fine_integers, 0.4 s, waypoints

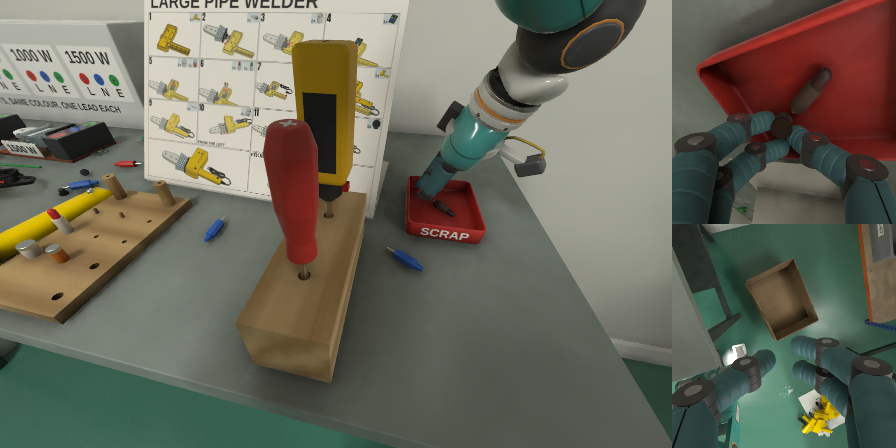R 335 -366 275, 9 -17 -98, -20 -97 15, 12, tips 0 -16 145, 12 14 146, -12 14 147. L 563 -39 28, 37 25 -90, -88 40 -25, 2, tips 0 10 145, 12 -15 147, -12 -3 145. Base. Head 14 40. Camera 191 20 245, 75 18 -64, 23 -97 0
33513,-36571,27454,29595,-2842,1611,1231,0,-1551,14537,1151,1352,14625,-1152,1428,14663,56254,-3884,2776,-15115,22151,-64,187,0,1019,14505,1151,-1487,14683,-1152,-270,14454,0,0,0,2371,6970

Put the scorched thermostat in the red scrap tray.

33562,-36584,27491,29596,-2841,1618,1244,0,-1579,14547,1152,1388,14638,-1151,1388,14650,56278,-3835,2631,-15114,22155,-46,643,0,1311,14583,1151,-1745,14708,-1152,-639,14539,0,15,0,2365,6969
